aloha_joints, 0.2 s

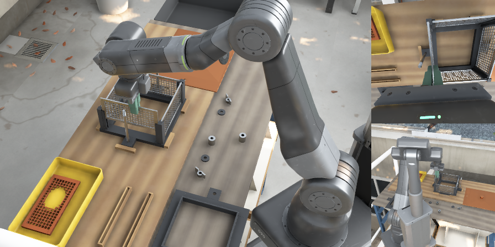R joints 55 35 75 0 71 -3, 307 -473 988, 0 0 -100, -79 -61 0, 3. Torso joints 418. Camera 689 357 1894, -37 -57 -73, -83 55 -1
[0.964, 0.610, 1.302, -0.001, 1.231, -0.054, 0.03, 0.418]

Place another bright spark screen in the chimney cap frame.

[0.965, 0.635, 1.331, -0.002, 1.176, -0.054, 0.00, 0.418]
